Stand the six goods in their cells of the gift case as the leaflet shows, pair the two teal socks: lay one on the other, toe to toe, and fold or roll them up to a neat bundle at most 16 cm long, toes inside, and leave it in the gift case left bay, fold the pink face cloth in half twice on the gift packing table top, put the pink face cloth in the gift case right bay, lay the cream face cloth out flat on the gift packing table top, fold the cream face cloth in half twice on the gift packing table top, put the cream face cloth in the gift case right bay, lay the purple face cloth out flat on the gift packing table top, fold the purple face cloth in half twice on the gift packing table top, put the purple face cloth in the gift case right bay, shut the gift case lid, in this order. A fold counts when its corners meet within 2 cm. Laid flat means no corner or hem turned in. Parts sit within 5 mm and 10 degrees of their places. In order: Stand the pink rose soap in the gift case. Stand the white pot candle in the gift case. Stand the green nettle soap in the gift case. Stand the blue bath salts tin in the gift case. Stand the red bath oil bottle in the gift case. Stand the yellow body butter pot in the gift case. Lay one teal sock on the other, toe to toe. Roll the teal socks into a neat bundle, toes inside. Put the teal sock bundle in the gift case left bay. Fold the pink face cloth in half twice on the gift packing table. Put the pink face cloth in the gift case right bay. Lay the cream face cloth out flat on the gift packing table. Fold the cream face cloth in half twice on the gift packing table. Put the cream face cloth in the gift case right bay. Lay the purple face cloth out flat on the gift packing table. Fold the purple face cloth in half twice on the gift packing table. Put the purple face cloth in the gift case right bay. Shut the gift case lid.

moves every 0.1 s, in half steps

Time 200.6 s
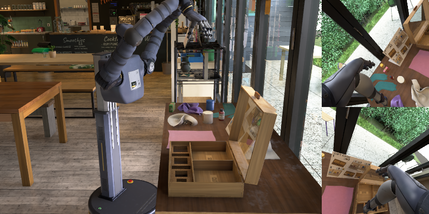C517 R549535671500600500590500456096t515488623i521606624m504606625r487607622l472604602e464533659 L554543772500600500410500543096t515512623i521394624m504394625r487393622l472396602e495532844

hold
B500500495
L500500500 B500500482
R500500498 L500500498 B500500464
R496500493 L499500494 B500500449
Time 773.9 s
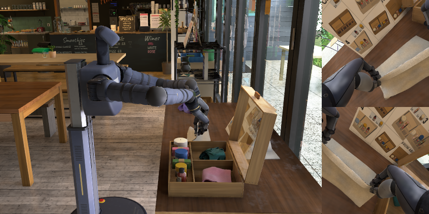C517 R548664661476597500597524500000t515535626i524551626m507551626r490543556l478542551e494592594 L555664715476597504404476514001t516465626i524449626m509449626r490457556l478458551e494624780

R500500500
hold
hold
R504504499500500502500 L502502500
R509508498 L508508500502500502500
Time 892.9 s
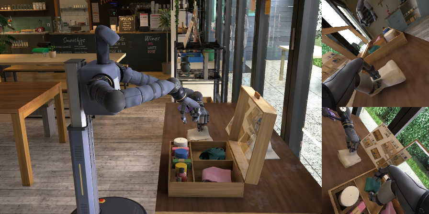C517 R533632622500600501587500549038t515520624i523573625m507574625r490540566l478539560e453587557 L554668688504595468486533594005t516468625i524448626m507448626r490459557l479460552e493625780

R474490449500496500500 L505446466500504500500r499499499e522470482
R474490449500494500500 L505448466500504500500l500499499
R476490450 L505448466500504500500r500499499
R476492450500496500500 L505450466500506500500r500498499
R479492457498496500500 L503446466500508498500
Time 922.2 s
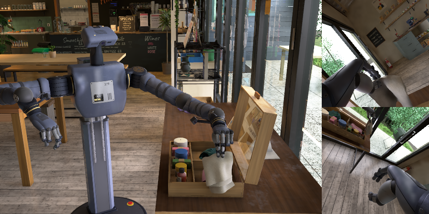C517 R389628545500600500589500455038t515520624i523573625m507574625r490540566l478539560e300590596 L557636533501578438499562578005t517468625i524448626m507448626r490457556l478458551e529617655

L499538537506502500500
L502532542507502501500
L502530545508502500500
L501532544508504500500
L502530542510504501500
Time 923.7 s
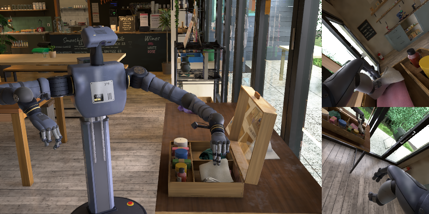C517 R389628545500600500589500455038t515520624i523573625m507574625r490540566l478539560e300590596 L557655556498587452503548587005t517468625i523448626m507448625r490457556l478458551e537623676

hold
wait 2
L499502504503500500500
L500504508
L502508515506500500500
L501512520506500500500
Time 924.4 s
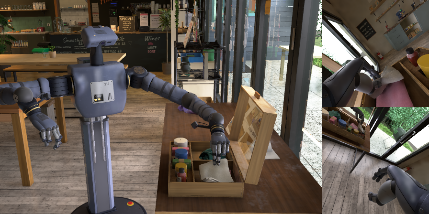C517 R389628545500600500589500455038t515520624i523573625m507574625r490540566l478539560e300590596 L557655558498588453503547588005t517468625i523448626m507448625r490457556l478458551e538622677

L503514524508500500500
L503516527508500500500
L503516527508500500500
L501518528510500501500
L500518527510502501500
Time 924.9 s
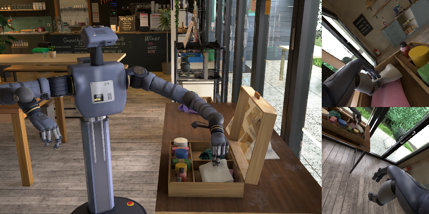C517 R389628545500600500589500455038t515520624i523573625m507574625r490540566l478539560e300590596 L558660565499592461503539592005t517468625i523449625m507448625r490457556l478458551e539621682

L501518528511500499500
L500516524508500500500
L500512518506500500500
L501508514506500500500
L500504508
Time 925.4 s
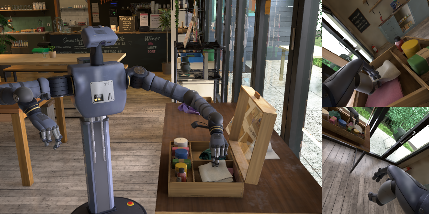C517 R389628545500600500589500455038t515520624i523573625m507574625r490540566l478539560e300590596 L558664571499595467503533594005t516468625i523449625m507449625r490457556l478458551e540621686

hold
hold
L500500500
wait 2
L499504501
L500510503
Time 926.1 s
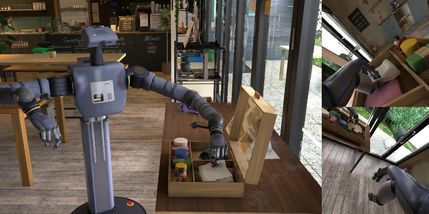C517 R389628545500600500589500455038t515520624i523573625m507574625r490540566l478539560e300590596 L558665572499595468503532595005t516468625i523449625m507449625r490457556l478458551e540621686

L500514503503500500500
L500514500
L500510500503500500500
hold
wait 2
L500502503t501478493i498507497m498508496r500500501
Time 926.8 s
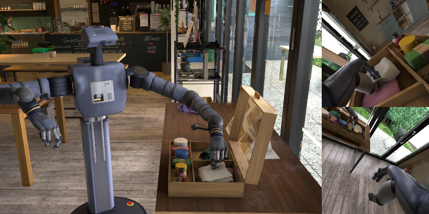C517 R389628545500600500589500455038t515520624i523573625m507574625r490540566l478539560e300590596 L558668572499595469503531595005t516468625i523449625m507449625r490457556l478458551e540622685

L500504506t500490497i500497500m499497499r500501502l501502502
L500502508503500500500t499502499i500487500m499486500r500501505l501502506
L500500508506500500500t499507499i501483500m500483500r500502505l500502505
L500498508508500500500t498509499i500483499m500484500r500501504
L499498507508500500500t499507500i500490500m500492500l500500502
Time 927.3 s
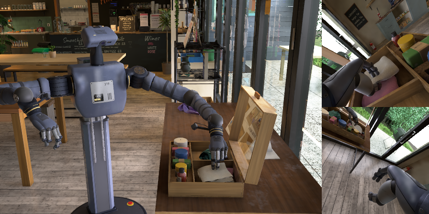C517 R389628545500600500589500455038t515520624i523573625m507574625r490540566l478539560e300590596 L558668574499596473503527596026t515473624i524433625m506432625r490459562l478461556e540621686

L500498506507500501500i500497500m500498500r500500502
L500500506507500501500t500500501r500500502l501500502
L500498506508500500500i500502500r500500502
L499496504507500498500t500499500r500500502l500500502
L500496503507500498500
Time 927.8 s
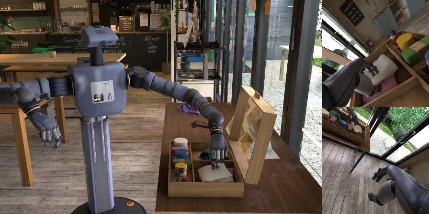C517 R389628545500600500589500455038t515520624i523573625m507574625r490540566l478539560e300590596 L558668576500598480503520598030t515476625i524431625m506430625r490459564l479461559e541619685

L500496503507500501500l500500501
L499492501504500501500r500501501
L500484500
L500474500
L500468500e507480501
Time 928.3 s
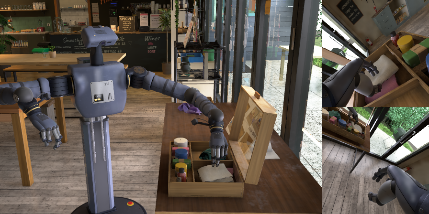C517 R389628545500600500589500455038t515520624i523573625m507574625r490540566l478539560e300590596 L558665576499599483503517598030t515475624i524431625m506430625r490460566l478461560e541617685

L500478500
hold
hold
hold
L499490501503500500500
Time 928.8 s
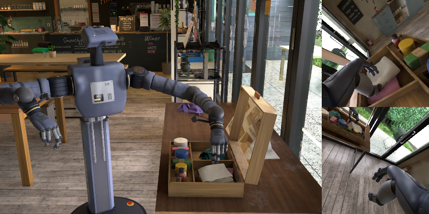C517 R389628545500600500589500455038t515520624i523573625m507574625r490540566l478539560e300590596 L558662576499599483503517599030t515475624i524431625m506430625r490460566l478461560e542615685

L496478502506498500500
L494462503508496500500
L492452503511496499500
L485442511511492499500
L476438521511490499500
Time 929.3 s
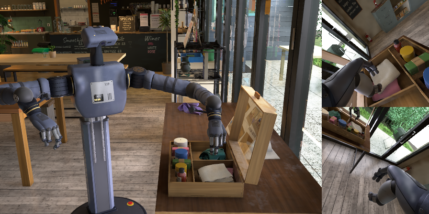C517 R389628545500600500589500455038t515520624i523573625m507574625r490540566l478539560e300590596 L556650578501600492498508600030t515475624i524431625m506430625r490460566l478461560e543609684

L470440530510488501500
L468446533510486501500
L470454530509488502500
L477462525507490501500
L485474516504494501500
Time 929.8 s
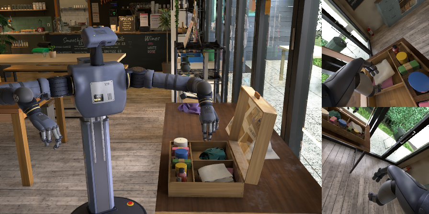C517 R389628545500600500589500455038t515520624i523573625m507574625r490540566l478539560e300590596 L549638586500600499488501599030t515475624i524431625m506430625r490460566l478461560e545603689

L491484510503496500500
L493492505
hold
hold
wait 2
L503506494501502501500
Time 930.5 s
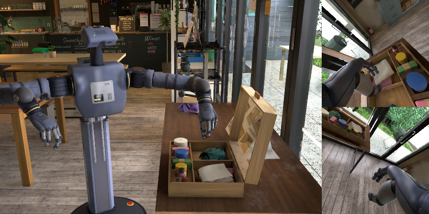C517 R389628545500600500589500455038t515520624i523573625m507574625r490540566l478539560e300590596 L547635587501600500486500599030t515475624i524431625m506430625r490460566l478461560e545602690

L506514487
L512526478501504501500
L515532471501506499500
L518540465501508499500
L519546461503510500500e488512457
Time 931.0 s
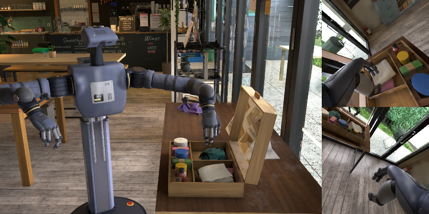C517 R389628545500600500589500455038t515520624i523573625m507574625r490540566l478539560e300590596 L550643581500600502491498600030t515475624i524431625m506430625r490460566l478461560e544605683

L522548458503510500500e485512451
L523546456501510499500e483510447
L520548456500508500500e480514444
L520546456500508500500
L519550464501508499500
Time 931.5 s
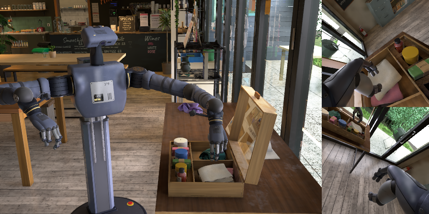C517 R389628545500600500589500455038t515520624i523573625m507574625r490540566l478539560e300590596 L556656569500600504500496600030t515475624i524431625m506430625r490460566l478461560e538608668

L515552471501508499500
L508550483
L504544493
L503532500
L501520501
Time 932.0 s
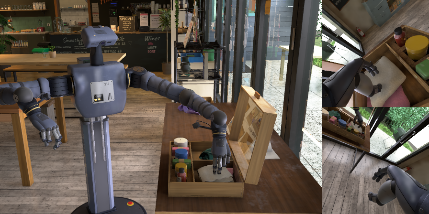C517 R389628545500600500589500455038t515520624i523573625m507574625r490540566l478539560e300590596 L559668565500600505504495600030t515475624i524431625m506430625r490460566l478461560e533613660

L500508500500500500500
hold
hold
hold
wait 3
L500504500497500500500
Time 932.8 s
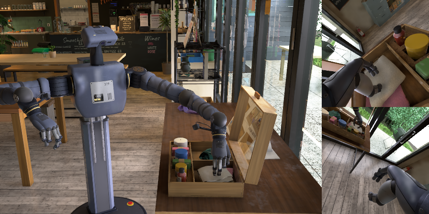C517 R389628545500600500589500455038t515520624i523573625m507574625r490540566l478539560e300590596 L559669565500600505504495600030t515476624i523431625m506430625r490460566l478461560e533614660

L500506500494500500500
hold
L498504496
L498504487
L499502480m500500501
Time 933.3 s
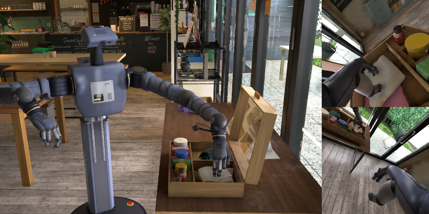C517 R389628545500600500589500455038t515520624i523573625m507574625r490540566l478539560e300590596 L558670564500600502504498600030t515476624i523431625m506431625r490460566l478461560e532615660

L500500476
L500500473i501499501
L499500472
L499502475
L499502483i500499500m501499500
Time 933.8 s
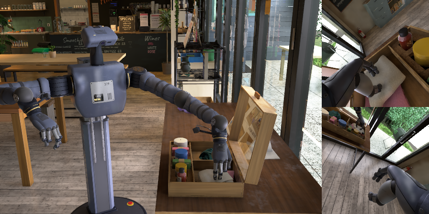C517 R389628545500600500589500455038t515520624i523573625m507574625r490540566l478539560e300590596 L558670557500600503504497600030t515476624i524431626m506431625r490460566l478461560e526613650

L500500494
hold
Lm500498501
hold
hold
L500500497497500500500
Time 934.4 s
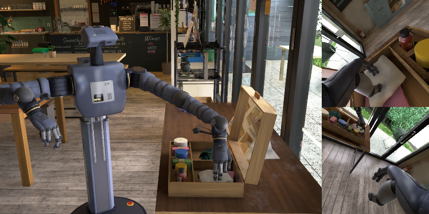C517 R389628545500600500589500455038t515520624i523573625m507574625r490540566l478539560e300590596 L558670556500600502504498600030t515476624i524431626m507430626r490460566l478461560e525612649

L501500493493500499500
L501500487489500501500t500500501m499499500
L499500486489500501500i499499500
L499500483489500501500
L499498483489500501500m500499500
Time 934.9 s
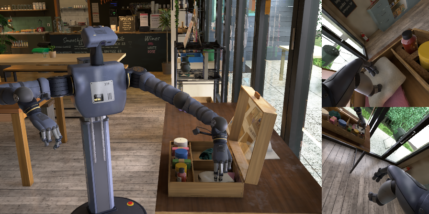C517 R389628545500600500589500455038t515520624i523573625m507574625r490540566l478539560e300590596 L558670553500600494504506600031t515476625i523431625m506430626r490460566l478461560e525614649

L499500486489500501500
L499500489492500500500t501499499
L500500492i501499500
L500500494497500500500t501498499
Lm501500500
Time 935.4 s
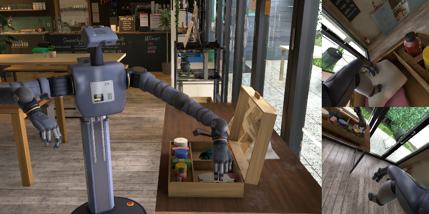C517 R389628545500600500589500455038t515520624i523573625m507574625r490540566l478539560e300590596 L558669550500599487504513599030t515476624i524431625m506430625r490460566l478461560e525615649

hold
Lt500499500
hold
L500500497
L500490497
L499480499m499499500
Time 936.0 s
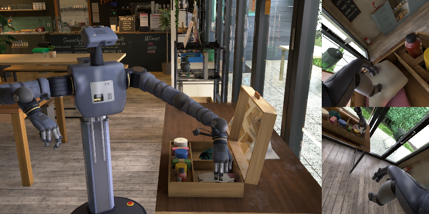C517 R389628545500600500589500455038t515520624i523573625m507574625r490540566l478539560e300590596 L558668550500599487504513599030t515475624i524431625m507431625r490460566l478461560e525615649

L499466501t499499500
L499452504t499500500
L491442513503494500500i500501500m500501500
L483442525504488501500t500501500e544474553
L475446537504484501500e547474561
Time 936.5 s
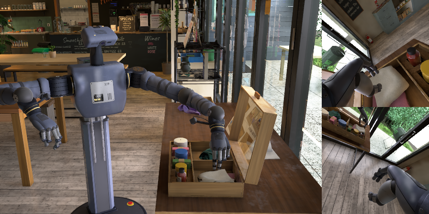C517 R389628545500600500589500455038t515520624i523573625m507574625r490540566l478539560e300590596 L556656552500599489499511599029t515475624i524431625m506431625r490460566l478461560e532610657

L468454544507482501500
L466456544509480502500
L466454544509480502500
L466454544509480502500
L468454544509480502500
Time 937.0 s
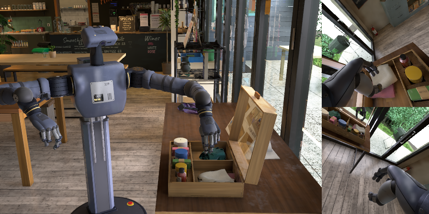C517 R389628545500600500589500455038t515520624i523573625m507574625r490540566l478539560e300590596 L546642566501600496479504598030t515476624i524431625m506431625r490460566l478461560e540604671

L474462538507482501500
L479468529506486503500
L484480521506490503500
L489486512
L495494506
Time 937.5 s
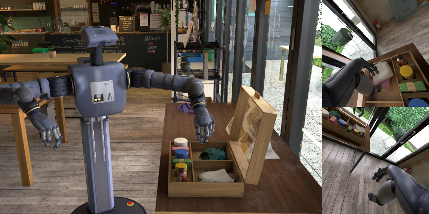C517 R389628545500600500589500455038t515520624i523573625m507574625r490540566l478539560e300590596 L542636572500600500470500595030t515476624i524431625m506431625r490460566l478461560e542601675

hold
hold
hold
L499498504500494500500t500502500i500498500m500498500
L498498509500490500500
L496496513500484500500m500498500
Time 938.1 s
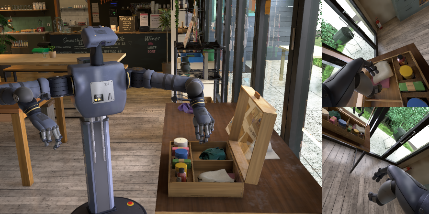C517 R389628545500600500589500455038t515520624i523573625m507574625r490540566l478539560e300590596 L542635573500600500466500594032t515477624i524430625m506430625r490460566l478461560e542600676

L495496517500478500500
L497496521500472500500
L494496524500470500500e503492508
L493496526500468500500e503488508
L494494527500468500500
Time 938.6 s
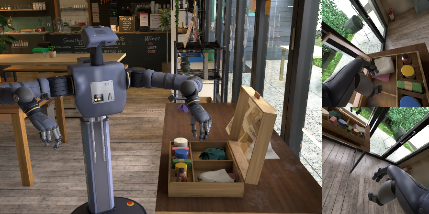C517 R389628545500600500589500455038t515520624i523573625m507574625r490540566l478539560e300590596 L540634579500600500443500582034t515478624i524429625m506429625r490460566l478461560e543599678

L494494527501468499500
L494494524501468499500
L494496522501472501500
L495498517501478501500
L496498513500484500500
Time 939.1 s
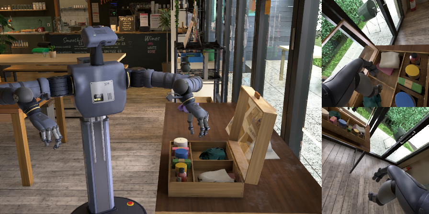C517 R389628545500600500589500455038t515520624i523573625m507574625r490540566l478539560e300590596 L539633586500600500423500564034t515478624i524429625m506429625r490460566l478461560e543598678

L498498509500490500500
hold
hold
hold
B500500501
B500500505
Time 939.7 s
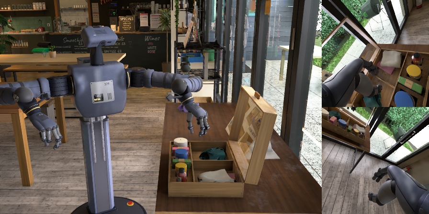C517 R389628545500600500589500455038t515520624i523573625m507574625r490540566l478539560e300590596 L539633587500600500420500560034t515478624i524429625m506429625r490460566l478461560e543598678

B500500512
B500500519
B500500526
R503500500 B500500532
R503500500 L501500501 B500500537
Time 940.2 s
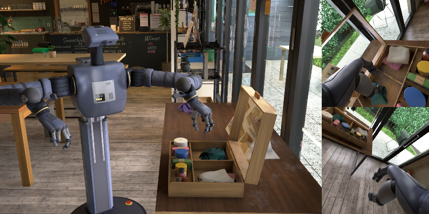C517 R398628544500600500592500460038t515520624i523573625m507574625r490540566l478539560e308590588 L545633595500600500417500555034t515478624i524429625m506429625r490460566l478461560e544598689

B500500542
L500500503 B500500548
R501498502 B500500553
L501500502 B500500558
L501500502 B500500562
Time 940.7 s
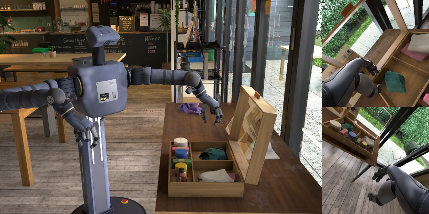C517 R428628546500600500598500479038t515520624i523573625m507574625r490540566l478539560e329590572 L561633625500600500407500537034t515478624i524429625m506429625r490460566l478461560e542598715

R501500502 L501500502 B500500567
B500500571
L501500502500498500500 B500500574
B500500577
B500500579
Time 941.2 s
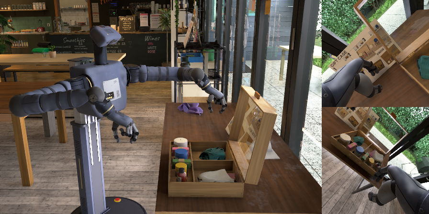C517 R466628557500600500600500507038t515520624i523573625m507574625r490540566l478539560e363590555 L573633670500600500401500510034t515478624i524429625m506429625r490460566l478461560e530598750

R500500500 B500500581
B500500583
B500500585
B500500586
B500500586
